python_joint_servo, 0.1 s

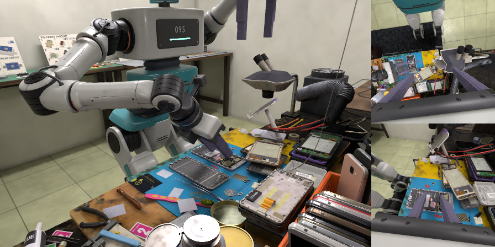R joints 51 55 -55 97 -75 71 -59, 461 -160 25, -1 67 -74, 100 -2 -3, 44. L joints 133 9 -104 72 -48 97 -119, 440 18 316, 0 0 -100, 0 100 0, 128. Torso joints 253. Camera 843 -653 341, -67 65 -36, 70 71 -3
right.servo_j([0.888, 0.965, -0.963, 1.693, -1.307, 1.237, -1.027])
right.gripper.move(0.044)
left.servo_j([2.313, 0.149, -1.821, 1.251, -0.842, 1.700, -2.085])
left.gripper.move(0.128)
torso.move(0.253)

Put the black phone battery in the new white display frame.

right.servo_j([0.880, 0.970, -0.964, 1.703, -1.312, 1.227, -1.026])
